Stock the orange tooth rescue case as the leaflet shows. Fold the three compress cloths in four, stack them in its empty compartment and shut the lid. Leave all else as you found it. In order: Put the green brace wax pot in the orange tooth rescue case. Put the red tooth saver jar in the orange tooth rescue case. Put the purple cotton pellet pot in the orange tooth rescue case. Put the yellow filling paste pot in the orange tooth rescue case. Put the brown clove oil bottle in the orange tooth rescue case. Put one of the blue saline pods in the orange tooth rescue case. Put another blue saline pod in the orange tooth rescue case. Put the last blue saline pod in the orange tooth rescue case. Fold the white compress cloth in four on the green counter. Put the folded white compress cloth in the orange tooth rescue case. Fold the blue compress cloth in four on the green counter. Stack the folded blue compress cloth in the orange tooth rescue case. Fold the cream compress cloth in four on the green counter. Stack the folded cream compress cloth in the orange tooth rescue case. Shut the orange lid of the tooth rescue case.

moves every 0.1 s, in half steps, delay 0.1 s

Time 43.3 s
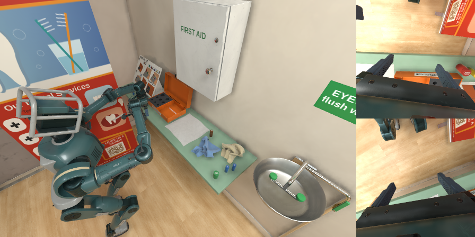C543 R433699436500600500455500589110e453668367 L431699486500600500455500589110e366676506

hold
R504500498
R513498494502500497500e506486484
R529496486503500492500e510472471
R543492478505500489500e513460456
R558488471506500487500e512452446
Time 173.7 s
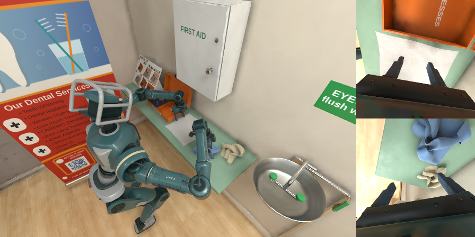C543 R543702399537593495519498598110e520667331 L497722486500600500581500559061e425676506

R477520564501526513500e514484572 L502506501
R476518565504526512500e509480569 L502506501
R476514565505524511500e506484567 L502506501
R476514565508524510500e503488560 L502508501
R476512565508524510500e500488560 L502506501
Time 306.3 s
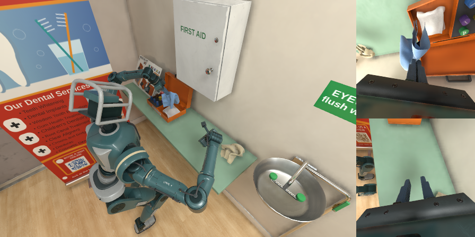C543 R532699420489572569580465549027e512671312 L477670498553583516481494598002e382646517

R469484525521514512500 L507492483498468496500
R472486524521512512500 L507494483497468498500
R473486525519510511500 L508494484496468495500
R474488524518508512500e496500495 L509494487495468497500
R476488522517504511500e497498498 L509492487497468498500
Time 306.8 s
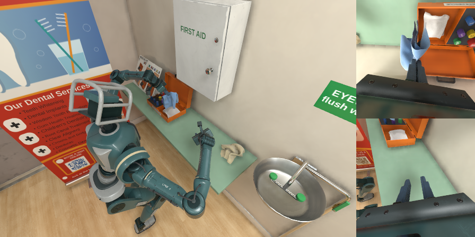C543 R524695427490557582588466534027e510672309 L479668493550582529453498588002e390641514

R477488523516504513500 L508492484497468498500e531472480
R476488525516504513500 L508494484495468497500e530474477
R476488525516504513500 L509492487495468497500
R476488522514502512500 L509496487494468498500
R477488523514502512500 L508494484497468498500
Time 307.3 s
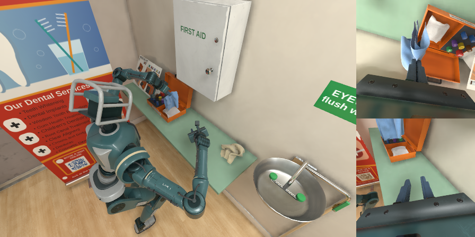C543 R518692433488543589593473526027e511673310 L481666489541582539429502571002e398635508

R476488525516504513497 L508494484497468498500
R476488525516504513500 L508494484495468497500
R479490524516504513500 L508496484495468497500
R479490524516502513500 L508496484497468498500
R477490523514502512500 L509496482496468499500
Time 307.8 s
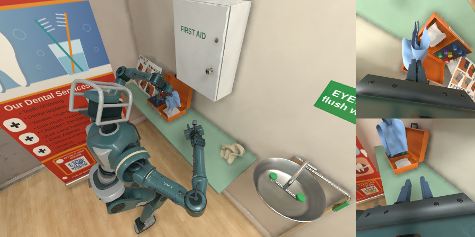C543 R512689439486529595596481520024e512675313 L483665485531583546412507547002e407630502

R479490524514504512500 L509496482494468498500e529482471
R479492524516504513500 L508496484495468497500e522476467
R479492524516504513500 L508496484497470498500e521478466
R479492524516504513500 L509498482497470498500e523478462
R481490525514504512500 L509496482495468497500e519474460
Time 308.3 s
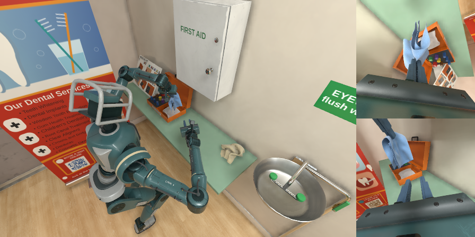C543 R506686446487515598598490515024e515675317 L486664481518585550402509519002e414625493

R481492525514504512500 L509496482495468497500e520480463
R482494524514502512500 L508498484497472498500e519482465
R485496519512502511500 L506500487497476498500e513482466
R491498513507502507500 L505498489497482498500e509488475
R494498508505502503500 L502498494498490499500e507496486
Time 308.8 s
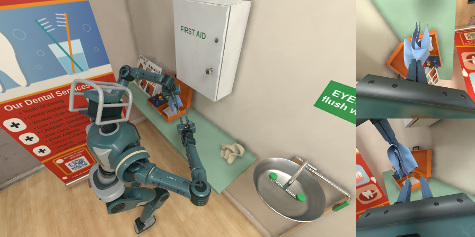C543 R502685451488502599599499512024e517673323 L488663477507586550401512493002e418620484

R497500505 L501500498500496500500
L503500499500498500500
hold
L500502500
hold
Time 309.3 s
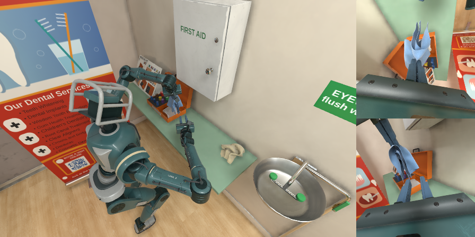C543 R501685452489500599599500511024e518673324 L488663476505587550401512490002e419620483

hold
hold
hold
hold
hold
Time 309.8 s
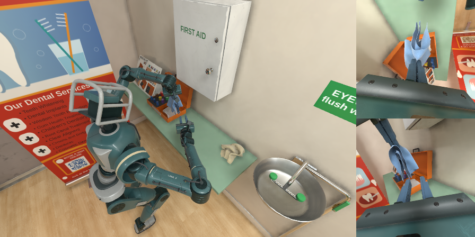C543 R501685452489500599599500511024e518673324 L488663476506587550401512490002e419620483

hold
hold
hold
R498500503
R496500507
R489500512
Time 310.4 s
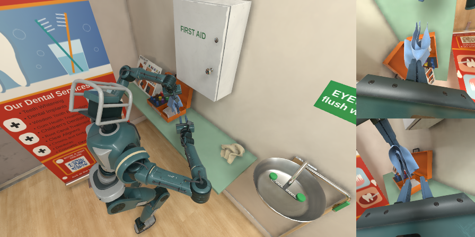C543 R501685453489500599599500511024e518672325 L488663476506587550401512490002e419620483

R486500517
R483502522
R482502524
R482502524
R483502525
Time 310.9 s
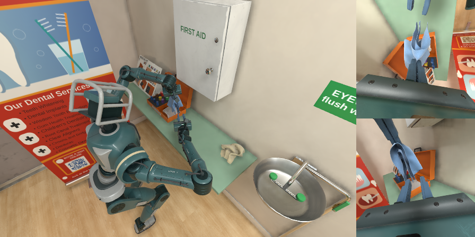C543 R497685458489500599599500511024e520668331 L488663476506587550401512490002e419620483

R488500528
R492500530
R493500532
R498500532
R501500532
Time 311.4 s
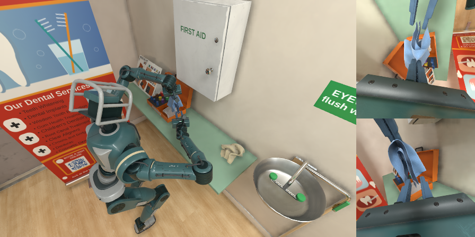C543 R494685466489500599599500511024e522666341 L488663476506587550401512490002e419620483

R501500527
R501500520
R502500511
hold
hold
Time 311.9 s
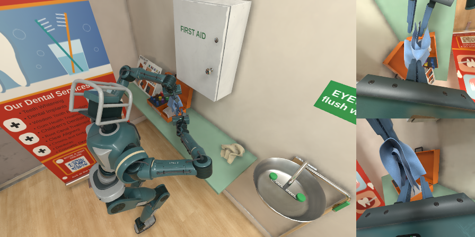C543 R494685471489500599599500511024e522665347 L488663476506587550401512490002e419620483

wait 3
R499500504
R499500509500500500490
R499500509
R500500507
hold
hold
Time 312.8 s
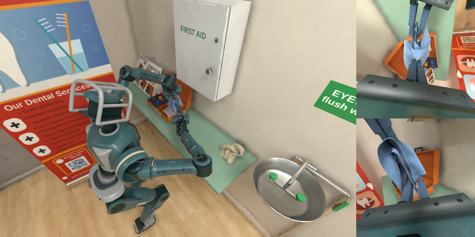C543 R494685473489500599599500511014e522665349 L488663476506587550401512490002e419620483

R500500500500500500493
R500500500500500500493
hold
R500500500500500500495
hold
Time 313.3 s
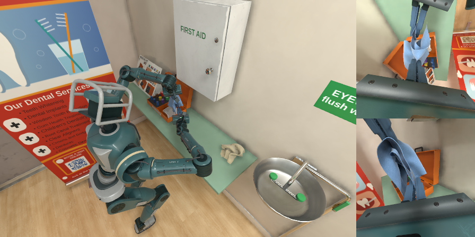C543 R494685473489500599599500511002e522665349 L488663476506587550401512490002e419620483

hold
hold
hold
hold
hold
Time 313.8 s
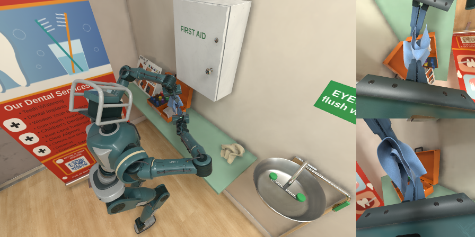C543 R494685473489500599599500511002e522665349 L488663476506587550401512490002e419620483

hold
R500498500499500497500 L498498499
R501498498500500493500e498482503
R502494497501500484500e497480501 L498498496
R505490496503500478500 L498498496
R507488493503500473500 L496496495
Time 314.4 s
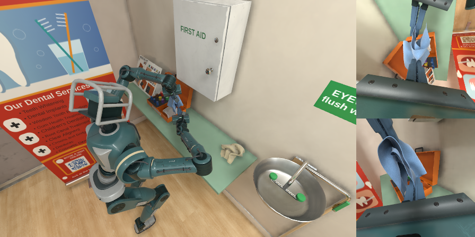C543 R494685473489500599599494511002e522662349 L488663476506587550401512490002e419620483

R507488493503500471500 L494494494
R507488493502500468500 L494494494
R507486493503500466500 L494496494
R507486493502500468500 L494496494
R509486494504500469500 L494496494e494488491
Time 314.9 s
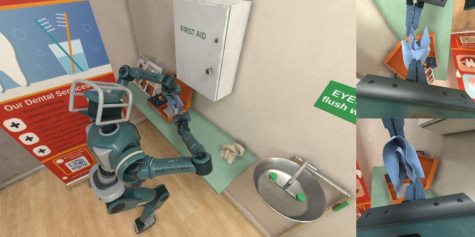C543 R496682471489500599594467511002e521658347 L487662474506587550401512490002e418619483

R509486494504500469500 L496496495e492482487
R507488493502500468500 L497496493e492484487
R507486493502500468500 L496496492e494492491
R507488493502500468500 L494494494e496496495
R509488494504500469500 L494494494
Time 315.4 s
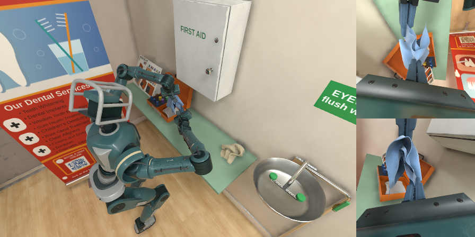C543 R498678469489501599580441509002e520653345 L485661472506587550401512490002e416616480

R507488493504500469500 L494494494
R507488493502500468500 L496496495
R506486494503500466500 L496496495
R506486494502498468500 L494496494
R507486493504500469500e493482493 L496496492
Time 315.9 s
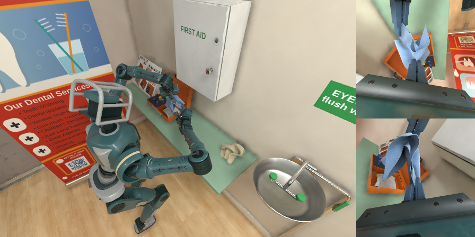C543 R500675467489500599557418507002e518648342 L484659471506587550401512490002e416615480

R507486493504500469500e493480493 L497494493
R507488493502500468500 L496496495
R509490494503500471500e498498489 L496496495497498501500
R506492494502500475500e501510488 L496496495
R505494496501500484500 L498496496500500500500
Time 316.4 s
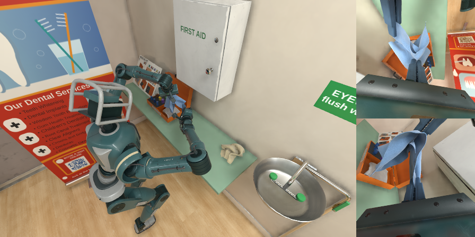C543 R502671465489500599532405504002e517646340 L483658469505587549401512489002e415615479

R504496498502500489500 L497498498
hold
hold
R500500500
hold
